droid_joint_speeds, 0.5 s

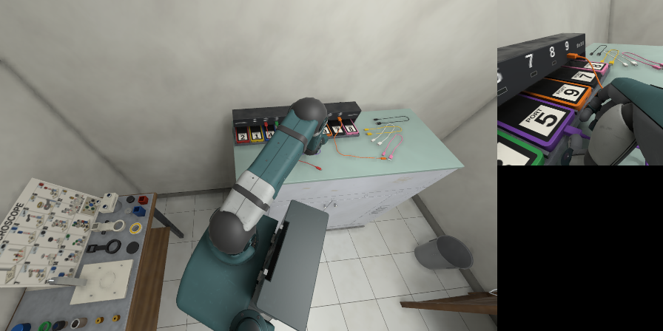R joints 104 61 92 -30 55, -69 -690 27, 37 -59 -72, -81 -58 6, 12, tips 17 28 106, 17 66 108, 7 43 74. Torso joints 863. Base. Head -66 55. Camera -31 106 784, 23 -52 -82, -91 -41 0

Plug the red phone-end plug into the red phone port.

[0.06, -0.43, 0.61, -0.02, -0.36, 0.87, 0.000, 0.000, 0.000, 0.000, 0.000, 0.000, 0.000, 0.000, 0.000, 0.000, 0.000, 0.000, -0.002, 0.00, 0.00]
